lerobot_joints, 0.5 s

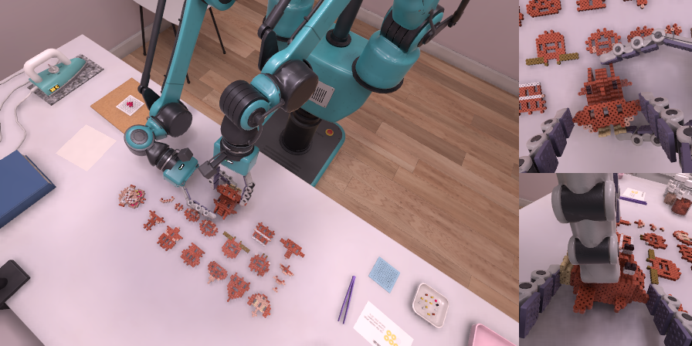R joints 3 74 142 68 98 87, 650 27 29, -9 92 -37, 99 10 0, 89. L joints -16 38 135 -7 75 22, 635 42 86, 28 5 -96, 10 -99 -2, 74. Torso joints 78. Camera 784 190 651, -38 -19 -91, -58 81 7
{"right_j1.pos": 2.7, "right_j2.pos": 73.7, "right_j3.pos": 141.7, "right_j4.pos": 67.8, "right_j5.pos": 97.9, "right_j6.pos": 86.7, "right_grip.pos": 77, "left_j1.pos": -15.6, "left_j2.pos": 38.0, "left_j3.pos": 134.9, "left_j4.pos": -7.3, "left_j5.pos": 74.8, "left_j6.pos": 22.5, "left_grip.pos": 64, "t1.pos": 78.2}

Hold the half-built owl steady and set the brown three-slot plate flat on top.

{"right_j1.pos": 2.7, "right_j2.pos": 73.8, "right_j3.pos": 141.7, "right_j4.pos": 67.7, "right_j5.pos": 97.8, "right_j6.pos": 86.7, "right_grip.pos": 73, "left_j1.pos": -15.3, "left_j2.pos": 38.6, "left_j3.pos": 134.6, "left_j4.pos": -6.8, "left_j5.pos": 75.0, "left_j6.pos": 22.1, "left_grip.pos": 57, "t1.pos": 78.3}
